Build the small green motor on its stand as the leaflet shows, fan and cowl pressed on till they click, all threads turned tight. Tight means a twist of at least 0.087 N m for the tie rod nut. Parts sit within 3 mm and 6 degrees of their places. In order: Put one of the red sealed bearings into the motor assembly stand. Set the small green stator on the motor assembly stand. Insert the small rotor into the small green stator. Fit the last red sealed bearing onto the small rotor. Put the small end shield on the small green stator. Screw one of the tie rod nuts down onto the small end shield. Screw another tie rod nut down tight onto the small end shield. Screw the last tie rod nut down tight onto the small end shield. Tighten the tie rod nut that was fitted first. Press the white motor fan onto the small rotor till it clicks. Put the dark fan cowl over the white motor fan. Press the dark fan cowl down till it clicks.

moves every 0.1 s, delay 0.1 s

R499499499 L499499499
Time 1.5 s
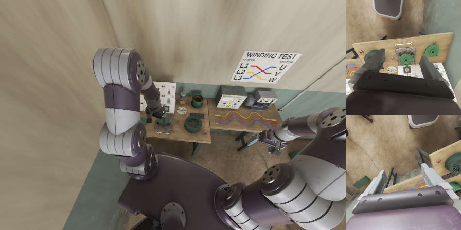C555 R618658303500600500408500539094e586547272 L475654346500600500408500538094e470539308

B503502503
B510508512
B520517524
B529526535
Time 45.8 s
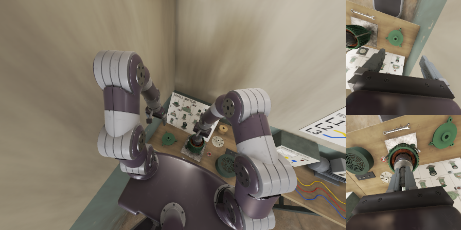C555 R543680328500600500414500551014e547559297 L475655345500600500408500538094e470540306

R501501498
R500501498
R500501498
R500501499
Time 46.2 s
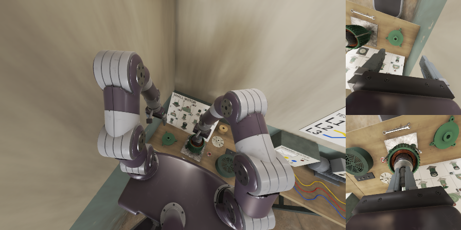C555 R543683327500600500414500551014e546561299 L475655345500600500408500538094e470540306

R500500499
R500500499
R500501498
R500501498
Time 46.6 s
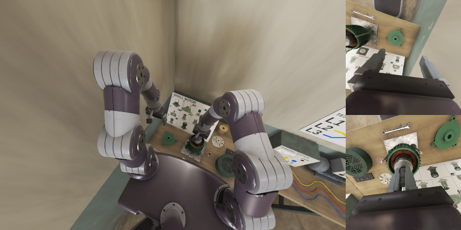C555 R543685328500600500414500551014e546563300 L475655345500600500408500538094e470540306

R500501498
R500502499
R500495499
hold
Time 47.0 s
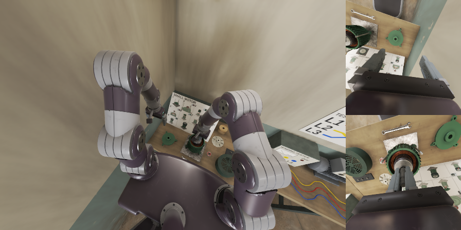C555 R543686328500600500414500551014e546564302 L475655346500600500408500538094e471540307

R501496499
hold
hold
hold
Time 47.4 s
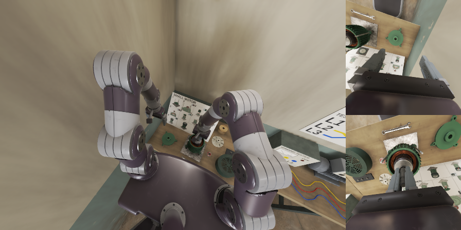C555 R543686327500600500414500551014e546564301 L475655345500600500408500538094e470540306

R500490499
R500484499
R500478499
R500476498
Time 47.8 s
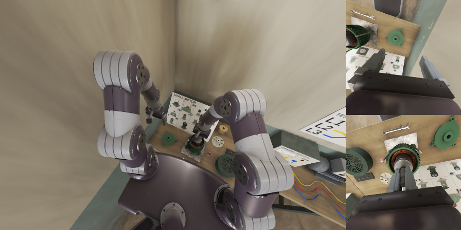C555 R543682327500600500414500551014e546562299 L475655345500600500408500538094e470540306

R500477498
R500482498
R500489499
hold
